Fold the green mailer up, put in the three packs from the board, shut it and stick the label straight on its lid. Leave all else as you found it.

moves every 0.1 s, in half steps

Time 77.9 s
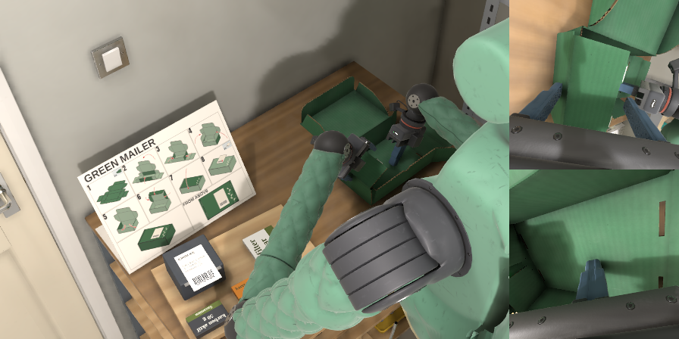C549 R576876580467591475572541556000e667830490 L551855563543578545563438547084e478824423

L493510494495500509488
L500508500490500516500
L501510502488498517496
L500510500489498518500
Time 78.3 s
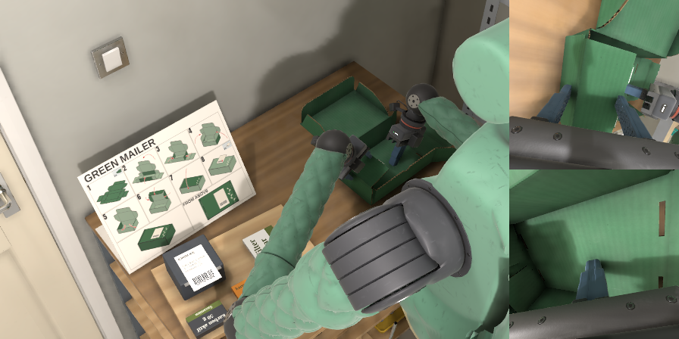C549 R577876580467591475572541556000e667830490 L550857562536584541568447550068e479823426

L498508501489498520497
L498508501488498523500
L498510501488496523496e507486543
L495516502488496527500
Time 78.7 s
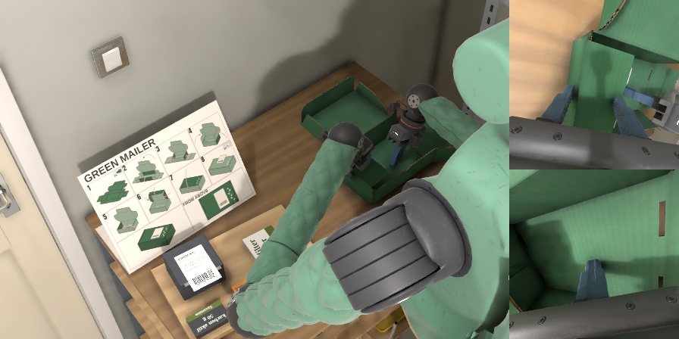C549 R577876580467591475572541556000e667830490 L550859563521592534574462555061e480821433

L490520502488496532494
L490516502492496530500
L490514502495496527494
L490512502497496523500
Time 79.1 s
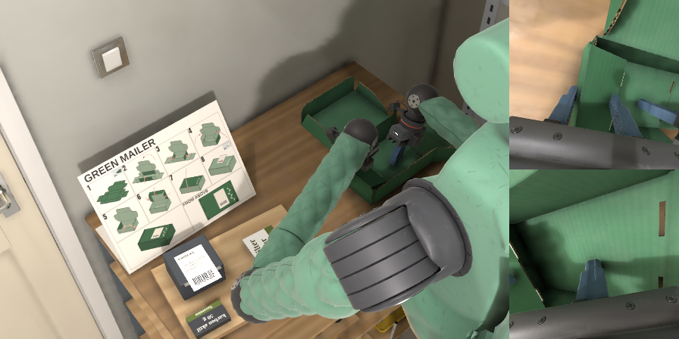C549 R577876580467591474572542556000e667830490 L548863564500596529578482559050e482819440

L489512501497496523495
L482518499502496528500
L477520502506494532484
L474518501513496529500e496494511
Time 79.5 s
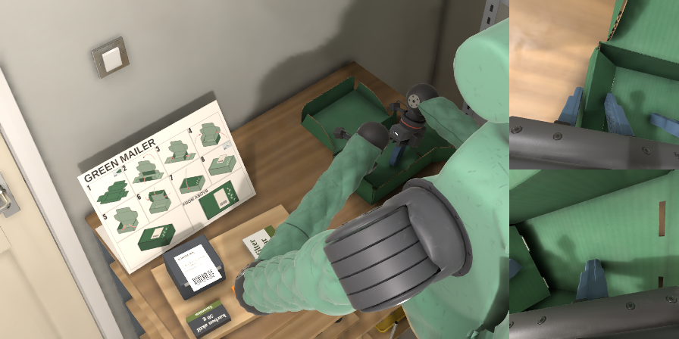C549 R577876580467591474572542556000e667830490 L545867564480594530579497562030e484818444

L472516502519498522490e486496498
L472522502520500519487
L474526505518500516500
L484518503511498510500
